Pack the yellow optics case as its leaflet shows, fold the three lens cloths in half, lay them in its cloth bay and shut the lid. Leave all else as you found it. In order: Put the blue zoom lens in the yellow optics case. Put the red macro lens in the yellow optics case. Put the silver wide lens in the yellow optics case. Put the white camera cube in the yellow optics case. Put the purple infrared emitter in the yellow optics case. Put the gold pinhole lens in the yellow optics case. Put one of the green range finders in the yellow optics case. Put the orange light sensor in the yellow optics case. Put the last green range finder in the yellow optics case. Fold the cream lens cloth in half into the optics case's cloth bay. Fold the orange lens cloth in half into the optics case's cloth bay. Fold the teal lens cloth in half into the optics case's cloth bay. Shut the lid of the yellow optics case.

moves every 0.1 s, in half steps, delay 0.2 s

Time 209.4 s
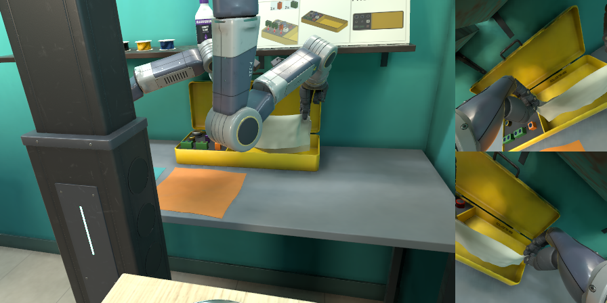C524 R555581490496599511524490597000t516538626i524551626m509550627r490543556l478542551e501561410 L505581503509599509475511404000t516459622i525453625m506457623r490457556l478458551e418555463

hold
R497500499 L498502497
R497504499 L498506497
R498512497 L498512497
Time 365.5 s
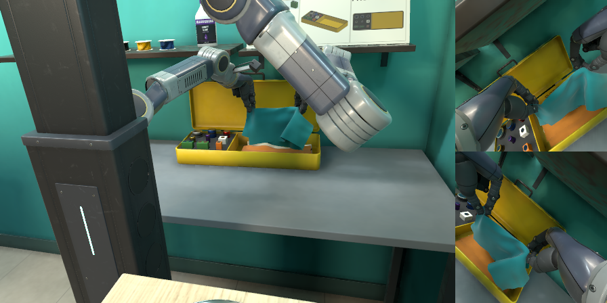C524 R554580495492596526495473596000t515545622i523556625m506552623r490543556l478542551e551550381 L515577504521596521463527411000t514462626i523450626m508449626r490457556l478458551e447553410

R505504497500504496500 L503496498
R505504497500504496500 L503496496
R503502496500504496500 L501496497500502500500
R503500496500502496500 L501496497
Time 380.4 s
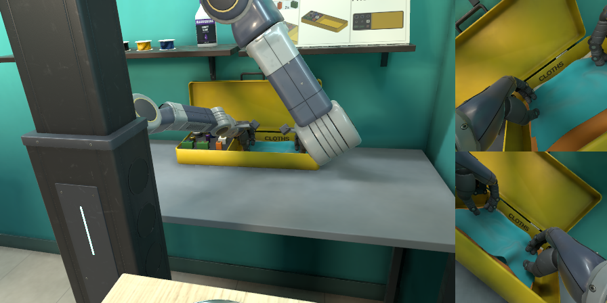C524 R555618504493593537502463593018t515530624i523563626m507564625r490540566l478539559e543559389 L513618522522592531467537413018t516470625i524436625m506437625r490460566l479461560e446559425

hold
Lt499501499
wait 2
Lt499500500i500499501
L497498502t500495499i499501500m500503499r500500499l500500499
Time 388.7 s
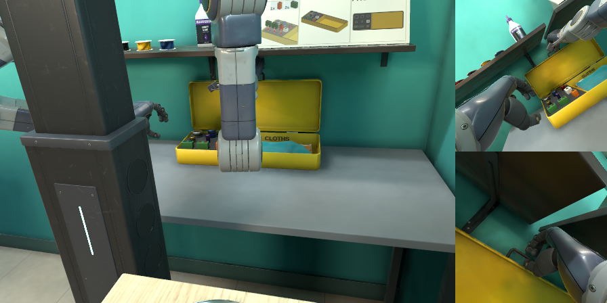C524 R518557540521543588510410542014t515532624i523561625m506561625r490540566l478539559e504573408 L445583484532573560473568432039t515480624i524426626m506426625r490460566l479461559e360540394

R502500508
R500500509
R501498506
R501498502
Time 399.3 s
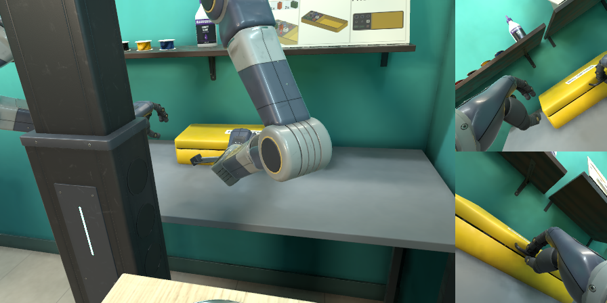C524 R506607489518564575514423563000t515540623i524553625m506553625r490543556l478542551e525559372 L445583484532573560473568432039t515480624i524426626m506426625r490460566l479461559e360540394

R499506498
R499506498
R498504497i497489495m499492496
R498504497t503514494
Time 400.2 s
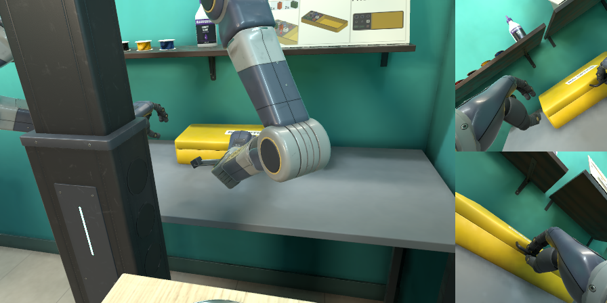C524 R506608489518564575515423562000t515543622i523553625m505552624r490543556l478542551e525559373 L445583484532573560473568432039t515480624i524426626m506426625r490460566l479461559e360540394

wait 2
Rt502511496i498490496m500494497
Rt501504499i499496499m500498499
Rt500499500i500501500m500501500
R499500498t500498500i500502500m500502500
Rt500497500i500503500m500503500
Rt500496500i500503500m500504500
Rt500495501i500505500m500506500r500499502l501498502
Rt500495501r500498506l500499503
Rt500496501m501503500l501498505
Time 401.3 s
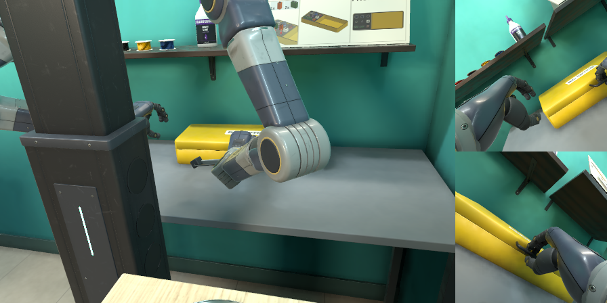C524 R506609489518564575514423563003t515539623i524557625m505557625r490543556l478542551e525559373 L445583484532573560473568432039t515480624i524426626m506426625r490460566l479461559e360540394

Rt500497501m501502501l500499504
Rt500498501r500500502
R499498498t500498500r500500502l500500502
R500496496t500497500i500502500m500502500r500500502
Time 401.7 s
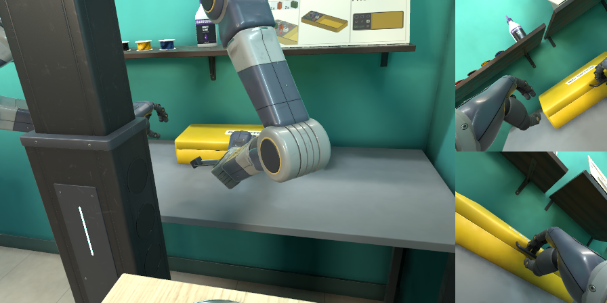C524 R506608489518564575514423563012t515534624i524561625m506561625r490541562l478540556e525559373 L445583484532573560473568432039t515480624i524426626m506426625r490460566l479461559e360540394

R499494494r500500502l501500502
R498492492t500498500i500503500m500502500r500500502
R499488489t500497500i500503500m500503500
R497486486
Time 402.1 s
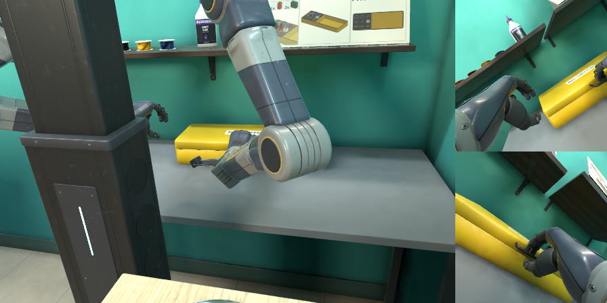C524 R506607488518564575514423563017t515531624i524562625m506563625r490541565l478539559e525559372 L445583484532573560473568432039t515480624i524426626m506426625r490460566l479461559e360540394

R497490490
R500496496
hold
hold
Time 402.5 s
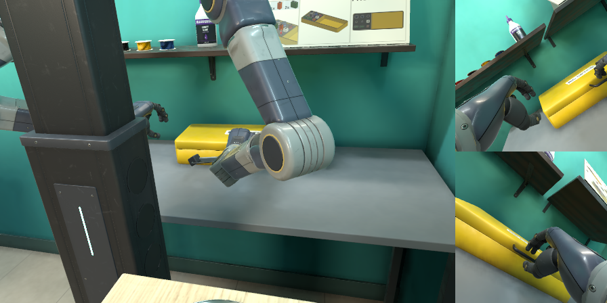C524 R505605485518564575515423563022t515528624i524565625m506566625r490541566l479539559e525557370 L445583484532573560473568432039t515480624i524426626m506426625r490460566l479461559e360540394

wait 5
R500496496t500499500i500501500m500501500 Lt500501500i500499500m500499500
R501492490t500496500i500504500m500504500 Lt500502500i500497500m500498500
R504484482498500501500 Lt500502500m500498500
R506478474t500497500i500503500m500503500 Lt500504500i500497500m500497500
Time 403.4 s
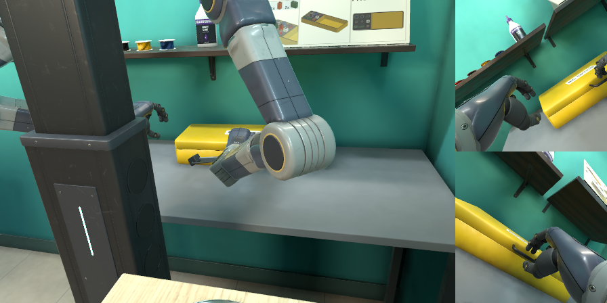C524 R506605485518564575514423563023t515528624i524566625m506566625r490541566l479539559e526557369 L445583484532573560473568432040t515480624i524426626m506426625r490460566l479461559e360540394

R508472466498498501500t500495500i500505500m500505500 Lt500503500
R512468464497498502500t500496500i500504500m500503500 Lt500504500i500497500m500497500
R519470464497498502500t500494500i500506500m500506500e526458469 Lm500497500
R530474467497496502500t501497500i500503500m500503500 Lt500503500i500497500m500497500
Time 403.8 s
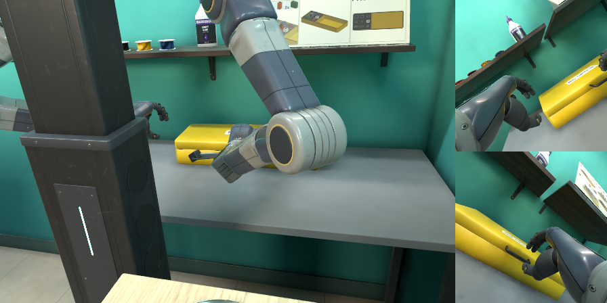C524 R507599478516566574515425564034t515522624i524571625m506572625r490541566l479539559e528552364 L445583484532573560473568432047t515484624i524422626m506422625r490460566l479461559e360540394

R538476470497496502500t501494500i500505500m500505500 Lt500503500i500497500m500497500
R542478472497496502500t500497500i500503500m500503500 Lt500503500i500497500m500497500
R544480476497496504500t500494500i500505500m500505500 Lt500503500i500497500m500497500
R545480475497496504500t500497500i500503500m500503500e541448491 Lt500503500i500497500m500497500
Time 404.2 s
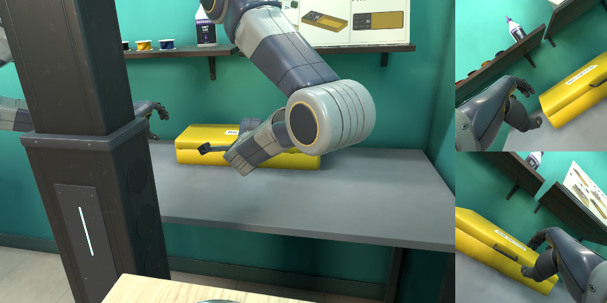C524 R514594471513568572514427567046t515517624i524577625m506577626r490541566l479539559e534541357 L445583484532573560473568432054t515488624i524419626m507419625r490460566l479461559e360540394

R545480475497496502500t500494500i500505500m500505500e542444493 Lt500503500i500497500m500497500
R545480477497496502500t500497500i500503500m500503500e527444487 Lt500504500i500497500m500497500
R539480480497496504500t500495500i500506500m500505500e471460464 Li499497500m500497500
R533480481499496503500t500496500i500504500m500504500e408482442
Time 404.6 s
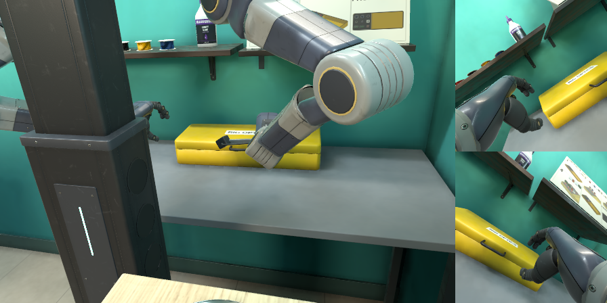C524 R524589465509570571514429569056t515511624i524582625m506582626r490541566l479539559e543529354 L446583484532573560473568432061t515491624i524415626m507415625r490460566l479461559e360540394

R534484479497498502500t500495500i500505500m500505500e385496445 Lt500502500i500498500m500498500
R533488477495498503500e403500465
R527490483e435500482 Lt501502500i500498500m500498500
R519492489499498503500m500501500e461502492
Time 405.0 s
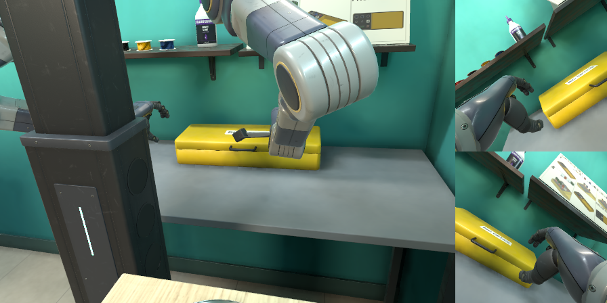C524 R532585461506572569513431571067t515506624i524588625m507588626r490541566l479539559e528524345 L445583484532573560473568432067t514494624i524412626m507412625r490460566l479461559e360540394

R511496496498498501500t500499500e480502497 Lt500501500
Re493500499
hold
hold
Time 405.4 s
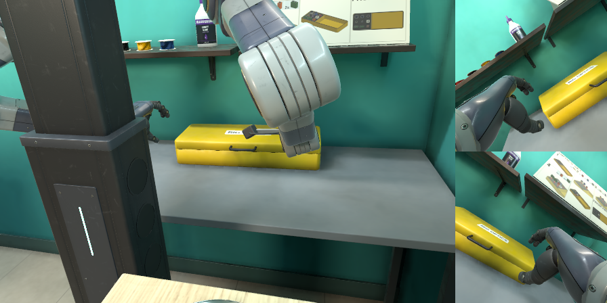C524 R536584458505573568513432572069t515505624i524589625m507589625r490541566l479539559e517524342 L446583484532573560473568432070t515496624i523411626m507411625r490460566l479461559e360540394

hold
R500500500
hold
L499500503
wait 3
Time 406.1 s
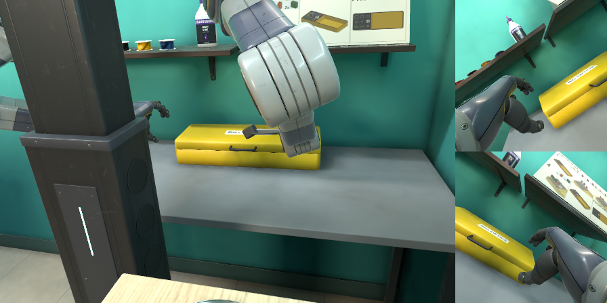C524 R536584458505573568513432572070t515504624i524589625m507589625r490541566l479539559e517524342 L445583484532573560473568432070t515496624i523411626m507411625r490460566l479461559e360540394

hold
hold
hold
hold
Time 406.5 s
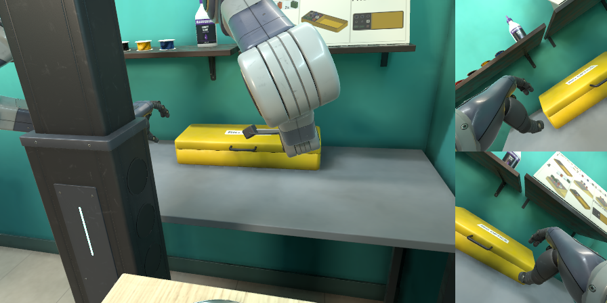C524 R536584458505573568513432572070t515504624i524589625m507589625r490541566l479539559e517524342 L445583484532573560473568432070t515496624i523411626m507411625r490460566l479461559e360540394

hold
hold
hold
hold
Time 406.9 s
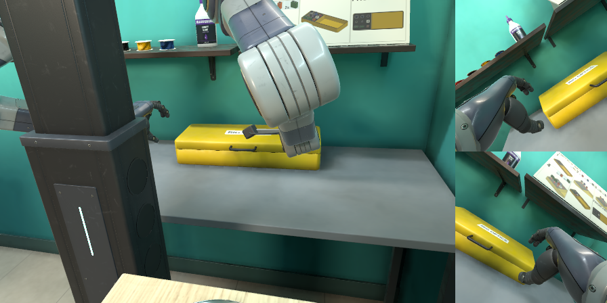C524 R536584458505573568513432572070t515504624i524589625m507589625r490541566l479539559e517524342 L445583484532573560473568432070t515496624i523411626m507411625r490460566l479461559e360540394

done
